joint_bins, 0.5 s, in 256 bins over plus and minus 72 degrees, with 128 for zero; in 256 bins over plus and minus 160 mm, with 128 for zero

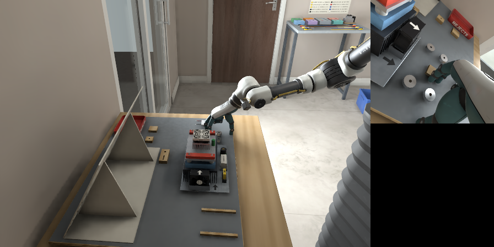R joints -10 44 90 30 -45 23, 396 -507 847, 0 0 -100, 96 -28 0, 73, tips 15 1 125, 24 85 126, 7 92 125, -10 40 64, -22 40 56. Torso joints 454. Base. Camera 703 397 1466, -15 -84 -52, -98 19 -2

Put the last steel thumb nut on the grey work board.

125 134 134 130 126 133 226 128 128 128 128 137 126 128 129 128 128 128 129 129 128 129 128 128 128 128
